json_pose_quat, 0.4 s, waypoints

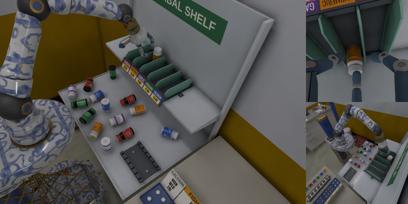R 684 83 1073, 48 0 -88, 57 75 32, 48, tips 0 -37 146, 33 19 146, -19 10 146. Base. Camera 142 -658 1728, 42 50 -76, 81 -59 5
{"arm": {"position": [0.684, 0.083, 1.073], "rotation": [0.233, 0.339, 0.907, 0.089], "gripper": 0.048, "thumb": [0.000, -0.037, 0.146], "index": [0.033, 0.019, 0.146], "middle": [-0.019, 0.010, 0.146]}, "base": [0.000, 0.000, 0.000]}

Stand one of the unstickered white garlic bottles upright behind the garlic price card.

{"arm": {"position": [0.540, 0.141, 1.026], "rotation": [0.226, 0.548, 0.805, 0.018], "index": [0.033, 0.019, 0.147]}}
